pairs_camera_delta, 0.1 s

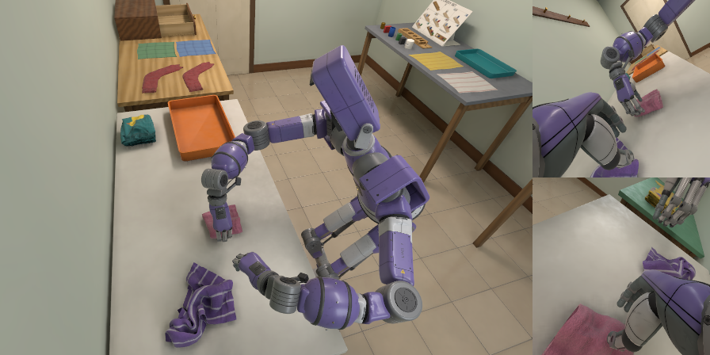R -153 190 1175, -12 50 86, 25 85 -46, 42, tips 15 18 124, 21 75 125, 4 75 125, -12 76 121. L -52 285 971, -26 45 85, 57 79 -25, 30, tips 15 -24 125, 21 -69 125, 4 -70 126, -12 -70 121. Base. Camera 1034, 5 -70 -71

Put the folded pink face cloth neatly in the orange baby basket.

R: position x=-1 y=+2 z=+3 grip=+1 thumb thumb_x=+0 thumb_y=+0 thumb_z=+0 index index_x=+0 index_y=+0 index_z=+0 middle middle_x=+0 middle_y=-1 middle_z=+0 ring ring_x=+0 ring_y=+0 ring_z=+0 | L: position x=+0 y=+0 z=+0 grip=-1 thumb thumb_x=+0 thumb_y=+0 thumb_z=+0 index index_x=+0 index_y=+0 index_z=+0 ring ring_x=+0 ring_y=+0 ring_z=+0 | base forward=+0 left=+0 turn_left=+0.0
